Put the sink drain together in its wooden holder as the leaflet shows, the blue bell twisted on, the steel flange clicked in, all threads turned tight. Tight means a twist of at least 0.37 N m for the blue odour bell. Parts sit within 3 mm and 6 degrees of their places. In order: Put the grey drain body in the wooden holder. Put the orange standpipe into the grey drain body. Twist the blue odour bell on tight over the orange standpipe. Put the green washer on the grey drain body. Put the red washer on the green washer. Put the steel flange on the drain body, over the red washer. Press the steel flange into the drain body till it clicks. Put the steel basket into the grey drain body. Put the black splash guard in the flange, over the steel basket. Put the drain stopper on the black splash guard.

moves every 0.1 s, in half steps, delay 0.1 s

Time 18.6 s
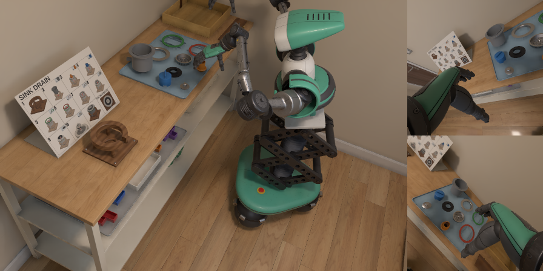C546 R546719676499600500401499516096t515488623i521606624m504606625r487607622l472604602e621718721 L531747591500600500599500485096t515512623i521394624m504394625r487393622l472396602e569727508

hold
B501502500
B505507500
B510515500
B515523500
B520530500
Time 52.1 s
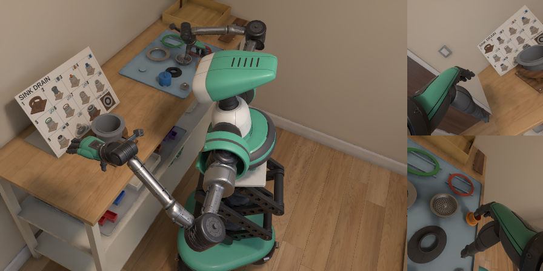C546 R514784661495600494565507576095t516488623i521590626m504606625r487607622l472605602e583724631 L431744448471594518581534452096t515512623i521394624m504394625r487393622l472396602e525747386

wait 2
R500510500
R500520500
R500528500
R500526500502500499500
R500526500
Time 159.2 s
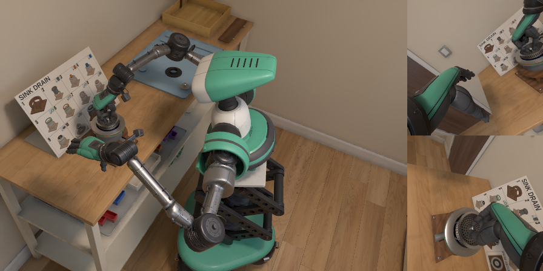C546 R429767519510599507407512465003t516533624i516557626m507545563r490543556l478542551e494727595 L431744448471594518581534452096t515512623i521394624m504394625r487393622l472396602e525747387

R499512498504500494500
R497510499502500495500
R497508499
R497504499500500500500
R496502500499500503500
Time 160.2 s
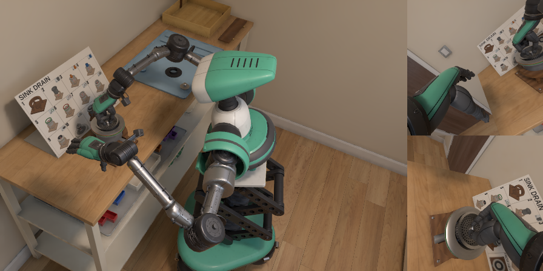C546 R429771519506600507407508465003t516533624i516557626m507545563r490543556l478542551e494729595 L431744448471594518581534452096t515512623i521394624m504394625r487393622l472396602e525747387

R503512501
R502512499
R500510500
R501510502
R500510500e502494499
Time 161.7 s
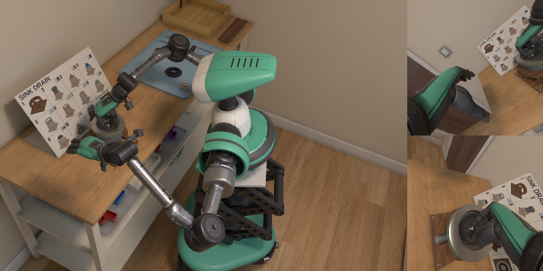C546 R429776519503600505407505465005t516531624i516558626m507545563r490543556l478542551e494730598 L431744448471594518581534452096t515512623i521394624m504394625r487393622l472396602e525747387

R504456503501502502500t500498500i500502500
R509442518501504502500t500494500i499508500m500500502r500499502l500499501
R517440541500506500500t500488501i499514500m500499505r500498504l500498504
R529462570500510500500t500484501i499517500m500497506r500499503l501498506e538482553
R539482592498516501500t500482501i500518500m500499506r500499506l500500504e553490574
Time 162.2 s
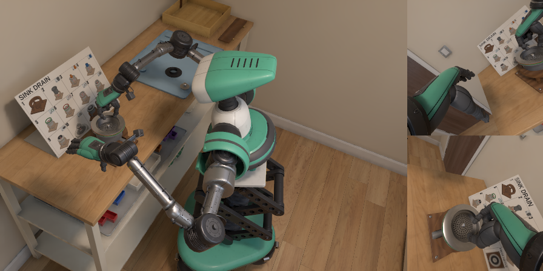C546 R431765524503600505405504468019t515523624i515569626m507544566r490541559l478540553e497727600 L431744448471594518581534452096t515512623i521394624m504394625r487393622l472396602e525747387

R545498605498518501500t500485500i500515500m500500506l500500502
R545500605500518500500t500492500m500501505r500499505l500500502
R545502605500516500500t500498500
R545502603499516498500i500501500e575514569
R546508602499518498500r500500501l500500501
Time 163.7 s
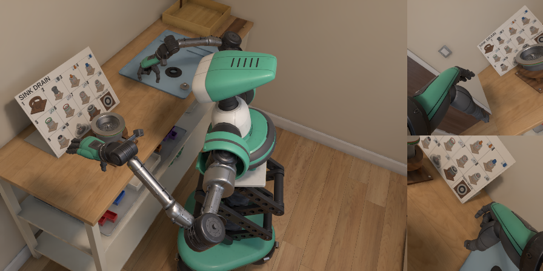C546 R464776601501600501401501511043t515507625i515587626m507544574r490540566l479539559e556746641 L431744448471594518581534452096t515512623i521394624m504394625r487393622l472396602e525747387

R543528599500516500500e583532489
R543528599500516500500e577536485 Le498502501
R545530598500516500500
R543528599501516502500
R545532600500516500500
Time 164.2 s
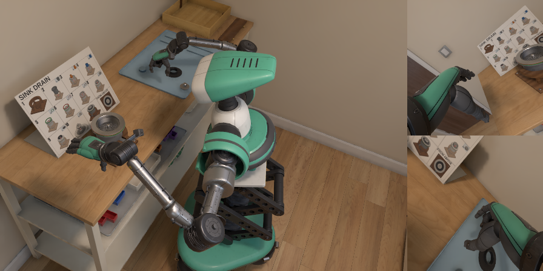C546 R475783626501600501403500526043t515507625i515587626m507544574r490540566l479539559e577755638 L431743448471594518581534452096t515512623i521394624m504394625r487393622l472396602e525747387

R545530598500516500500e552520480
R542528597500518500500e544520481
R540528594501516502500e536516483
R537524587501514502500e529510486
R531520569501512502500e520506491
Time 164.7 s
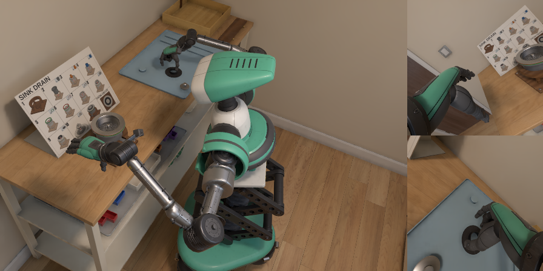C546 R485791651500600500408500539043t515507625i515587626m507544574r490540566l479539559e590759633 L431744448471594518581534452096t515512623i521394624m504394625r487393622l472396602e525748387

R523514549500510500500e511504495
R512508525e505502497
Re502500499
hold
hold
R500512500i500499500
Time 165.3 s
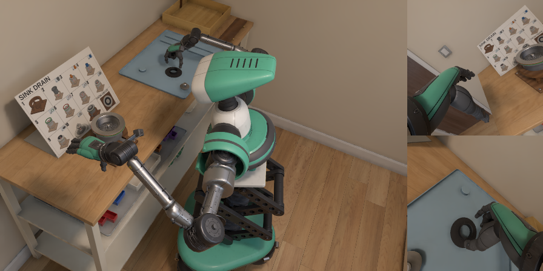C546 R489794659500600500410500544043t515507625i515587626m507544574r490540566l479539559e593760631 L431744448471594518581534452096t515512623i521394624m504394625r487393622l472396602e525747387

R498526501t500502500i500496500
R500536500
R500538500i500496500
R500534500t500502500i500496500e503506496 Le500498500
R500524500i500496500
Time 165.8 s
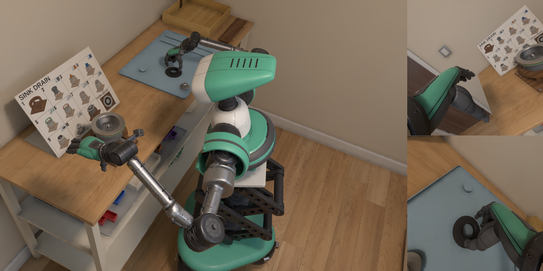C546 R489800659500600500410500544040t515509625i515583626m507544574r490540566l479539559e593760631 L431744448471594518581534452096t515512623i521394624m504394625r487393622l472396602e525747387

R500512500i500495500
Rt500502500i500495500
Rt500503500i500495500
Ri500494500
R500498500500498500500t500504500i500494500
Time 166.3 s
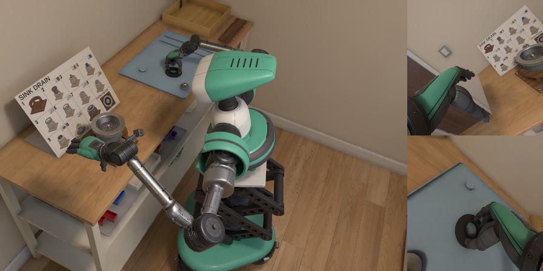C546 R489803659500600500410500544033t515511625i515576626m507544574r490540566l479539559e593761631 L431744448471594518581534452096t515512623i521394624m504394625r487393622l472396602e525747387

Ri500494500
Rt500500499i500498499
Rt500505499i501494499
Rt500510499i501491498m500500497r500500497l500501498
Rt500513499i501488498l501500497
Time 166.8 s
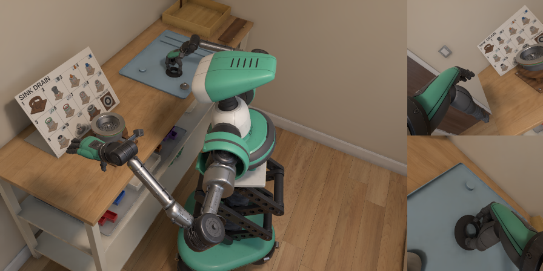C546 R489803659500600500410500543030t515513624i515571625m507544574r490540566l479539559e593761631 L431744448471594518581534452096t515512623i521394624m504394625r487393622l472396602e525747387

Rt501512499m500500497r500500497l501501497
R502498499t501513498i501487497m500500497r500500497l501501498
R500494500m500500497r500500497l501500498
R500480500m500500497r500500497l500500498
R500462500
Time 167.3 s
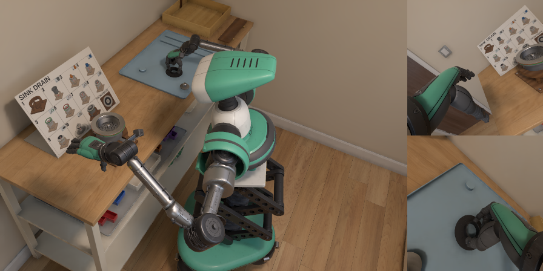C546 R489803659500600500410500543028t515514624i515570625m507544569r490540561l479540556e594761631 L431744448471594518581534452096t515512623i521394624m504394625r487393622l472396602e525747387

R496448487m500500497r500500497l500500498
R484440461500494500500
R471442434499490498500m500500497r500501498l500501498e475496512
R461454414499486498500e468496517
R459466404500484500500
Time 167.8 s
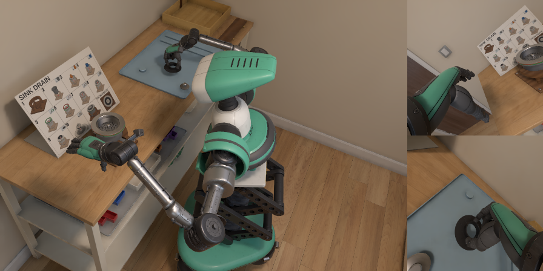C546 R486791652500600500408500540028t515514624i514570625m507544565r491540558l479540553e591759632 L431744448471594518581534452096t515512623i521394624m504394625r487393622l472396602e525747387

R457472401500484500500m500501499r499501499l500501499
R457472401500484500500
R457472401500484500500
R457472401498482501500r500501499
R457470401498482501500
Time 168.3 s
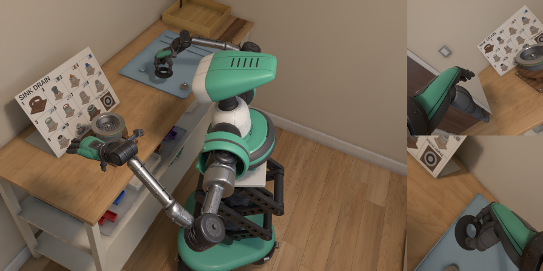C546 R476783628500600501404500527028t515514624i514570625m507545563r490542557l478542551e580755637 L431744448471594518581534452096t515512623i521394624m504394625r487393622l472396602e525747387

R458470403500484500500
R457470401500484500500
R457470401500484500500
R455470402498484501500
R455472402498484501500e412458496 Le501500502
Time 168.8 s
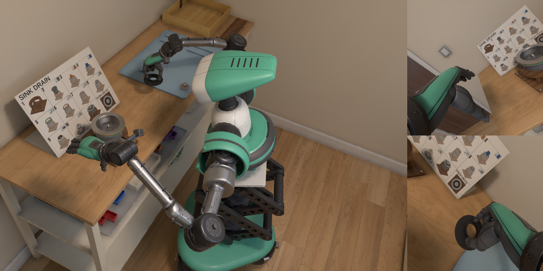C546 R465776603500600501401500513028t515514624i514570625m507545563r490542556l478542551e561748641 L431744448471594517581534452096t515512623i521394624m504394625r487393622l472396602e525747387

R457472401498482501500
R458470403500484500500
R457470401500484500500
R457470401500484500500
R457472401498482501500e418464462
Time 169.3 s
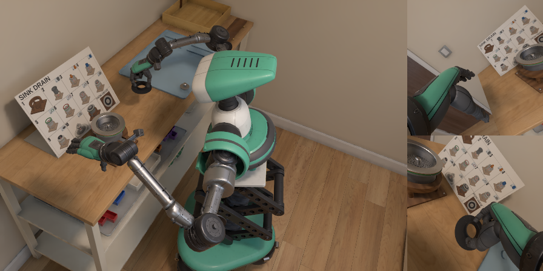C546 R454769578501600501400501498028t515514624i514570625m507545563r490542556l478542551e538738637 L431744448471594517581534452096t515512623i521394624m504394625r487393622l472396602e525747387

R457472401498482501500e420462454
R457474401499484503500e422466448
R457480401501484502500e424472443
R456488399498482501500e425478436
R456494399498482501500e431484435
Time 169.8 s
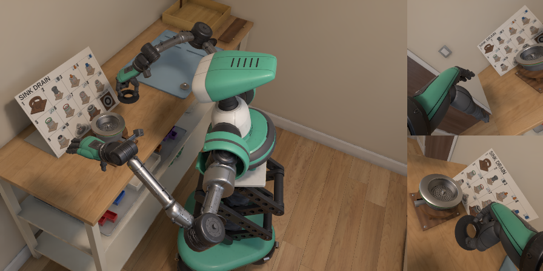C546 R443762552500600501401500484028t515514624i514570625m507545563r490542556l478542551e517729624 L431743448471594518581534452096t515512623i521394624m504394625r487393622l472396602e525747387

R455496397498482501500e436486431
R458500403501482502500t499513499i502487497r500501500
R460502406499482503500
R467508422499486503500
R476516445
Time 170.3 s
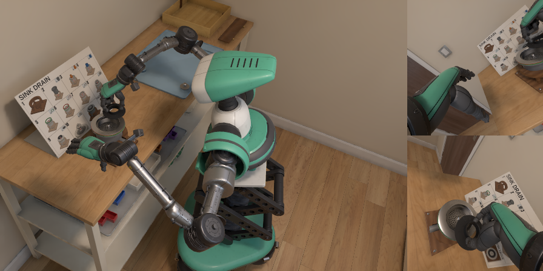C546 R433762527501600501405501468028t514514624i515570625m507545563r490543556l478542551e501726606 L431744448471594518581534452096t515512623i521394624m504394625r487393622l472396602e525747387

R485516469
R494510487t502513498
hold
hold
hold
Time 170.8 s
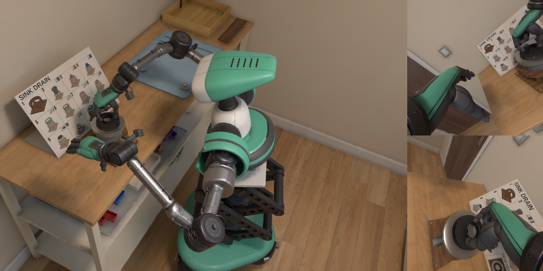C546 R429765519500600500406500465028t514514624i515570625m507545563r490543556l478542551e496727600 L431744448471594518581534452096t515512623i521394624m504394625r487393622l472396602e525747387

hold
R501498502
hold
R503498501
hold
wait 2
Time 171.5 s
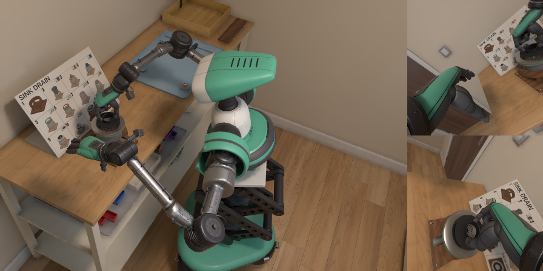C546 R429764519500600500406500465028t515514624i515570625m507545563r490543556l478542551e496727600 L431744448471594518581534452096t515512623i521394624m504394625r487393622l472396602e525747387

R499500498500500496500
R498504496500500487500
R497510495503500483500e491500480
R498512496503500488500e491498480
R497510499501500493500e496500491
R498508501501500497500
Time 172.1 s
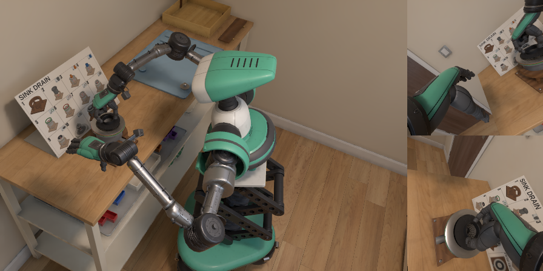C546 R429766519509600502407509465028t515514624i515570625m507545563r490543556l478542551e495727597 L431744448471594518581534452096t515512623i521394624m504394625r487393622l472396602e525747387

R497506499
R495504498501500502500
R495502498497500504500
R500504500495500509500
R504504503495500513500
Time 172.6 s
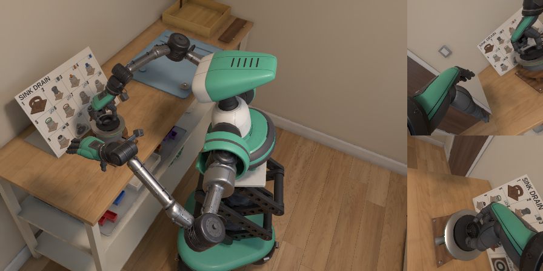C546 R428768518509600501407509465028t515514624i515570625m507545563r490543556l478542551e494728596 L431744448471594518581534452096t515512623i521394624m504394625r487393622l472396602e525747387

R505508502497500512500
R505508502497500508500
R504506500
hold
hold
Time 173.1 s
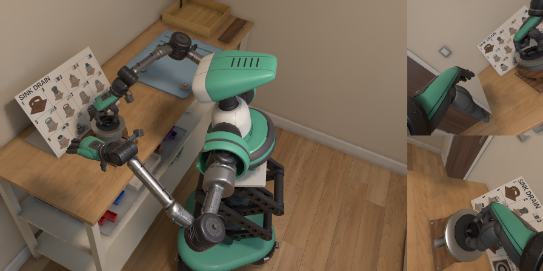C546 R429769519501600498406501465028t515514624i515570625m507545563r490543556l478542551e496729600 L431744448471594518581534452096t515512623i521394624m504394625r487393622l472396602e525747387

Rt501512499i502488497
R501500502t500506500i501494499
R501502502t500499500i499500500
R500502500i500501500
R500498500t500499500i500502500
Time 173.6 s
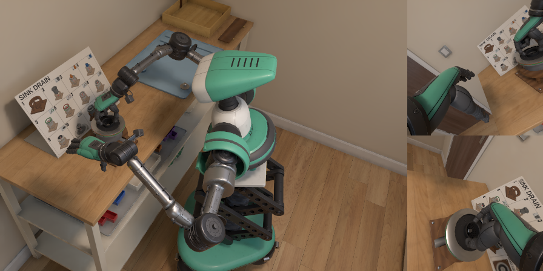C546 R429770519501600498406501465030t515512624i514571626m507545563r490543556l478542551e496729600 L431744448471594518581534452096t515512623i521394624m504394625r487393622l472396602e525747387

R500484500t500498500i500502500
R500468500t500497500i500503500
R502462499t500494500i500512500m500499504r500500503l500500502
R502466499t500497500i500511500m500498507r500499504l500499503
R500478500t501500500m500498507r500496505
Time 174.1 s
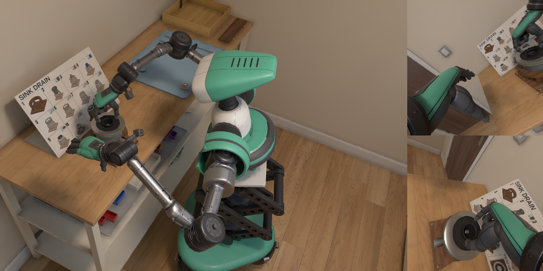C546 R429764519501600498406501465039t515508624i514579626m507544565r490543558l478542552e496728600 L431744448471594518581534452096t515512623i521394624m504394625r487393622l472396602e525747387

Rt500503500m499500506r500498505l501498505
Rm499501504r500500504l500499503
Rm500501503r500501503l500500503
Rr500500502l500500502
R509500509t500505500i500495500m500500501r500499502l501499502
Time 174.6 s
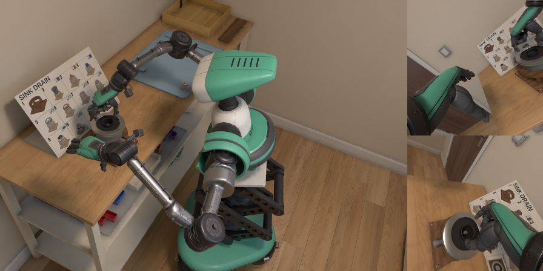C546 R429762519501600498406501465039t515510624i514584626m506543573r490541564l478540557e496727599 L431744448471594518581534452096t515512623i521394624m504394625r487393622l472396602e525747387

R520500528t500509500i500490500l501499502e517498532
R536498552t501515499i502486499m500500499r499500500l501500500e535498554
R550498573500498500500t501500500i500499500m500500501r500500501l500500501e550500573
R561500586t500501500i500499500m500500501
R564500593500498500500m500500501
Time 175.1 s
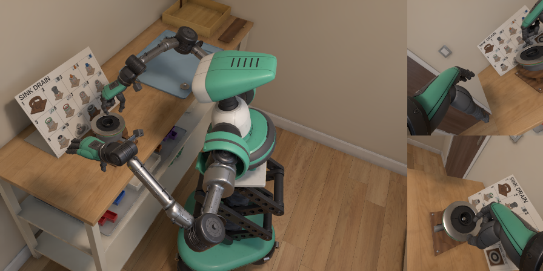C546 R436763530501600498407500465025t516519624i515574625m506543574r490540566l479539559e502727609 L431744448471594518581534452096t515512623i521394624m504394625r487393622l472396602e525747387

R567502594500498500500i500499500
R568506596
R568512596501498497500e593528569
R566518597e598530562
R565522595502496499500
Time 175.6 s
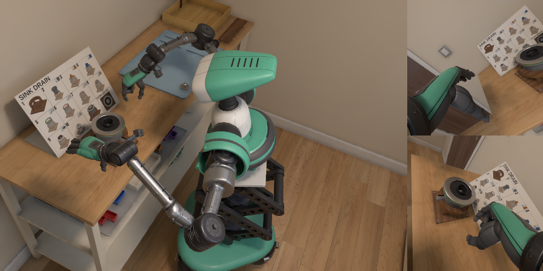C546 R453765554500600498407500463025t515519624i515574626m506543574r490540567l479539560e522733629 L431744448471594518581534452096t515512623i521394624m504394625r487393622l472396602e525747387

R564526593
R566532593
R565534591
R565532591501498497500
R564532592
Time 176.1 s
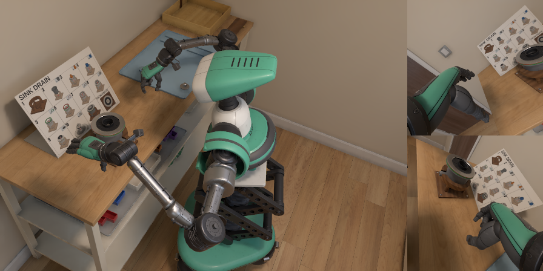C546 R469772577500600499407499462025t515519624i515574625m506543574r490540567l479539560e551744640 L431744448471594518581534452096t515512623i521394624m504394625r487393622l472396602e525747387

R564532592500498500500
R564534592500498500500e617544480
R565534591e609546473
R565534591501498497500e596542463
R563530590502496499500e589532460
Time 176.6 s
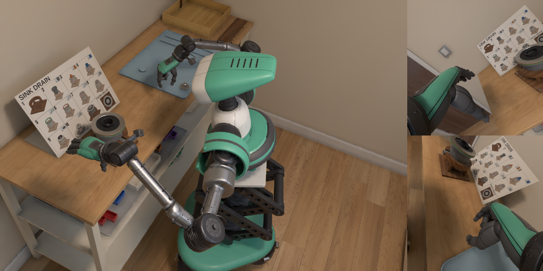C546 R485781600500600499408499461025t515519624i515574626m506543574r490540567l479539560e581755637 L431744448471594518581534452096t515512623i521394624m504394625r487393622l472396602e525747387

R565534591e579528456
R562532588e566526457
R558532585500498500500e552522460
R550526573e538516469
R540520556e526512476
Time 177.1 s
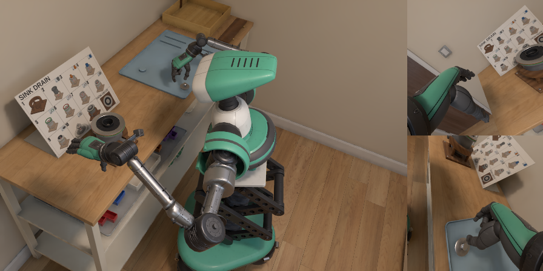C546 R501789622499600500409499459025t515519624i515574626m506543574r490540567l479539560e600762626 L431744448471594518581534452096t515512623i521394624m504394625r487393622l472396602e525747387

R524510533
R510506515
hold
hold
hold
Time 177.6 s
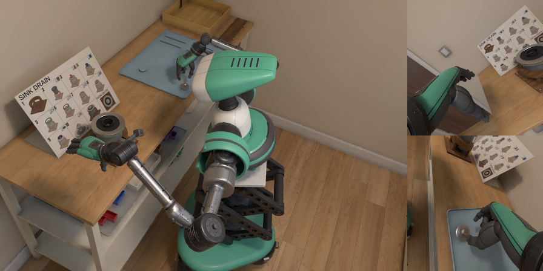C546 R505791628499600500409499459025t515519624i515574626m506543574r490540567l479539560e604764623 L431744448471594518581534452096t515512623i521394624m504394625r487393622l472396602e525747387

R502512499t500502500i500497500
R504526500t500505500i500495500
R506536499501500497500i500495500
R504538500t500504500i500494500
R503532501t500504500i500494500
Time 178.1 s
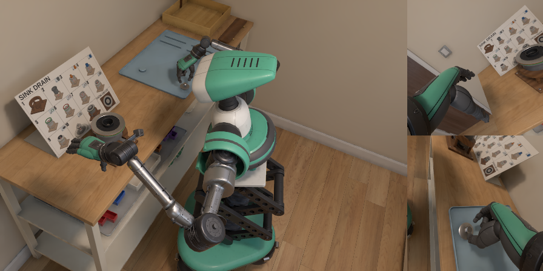C546 R506797628500600500409501459018t515524624i515570626m506543574r490540567l479539560e605764622 L431744448471594518581534452096t515512623i521394624m504394625r487393622l472396602e525747387

R503524501t500504500i500494500
R502512499t500504500i500494500
Rt500504500i500494500
R500500500t500504500i501494500
Rt500504500i501493500
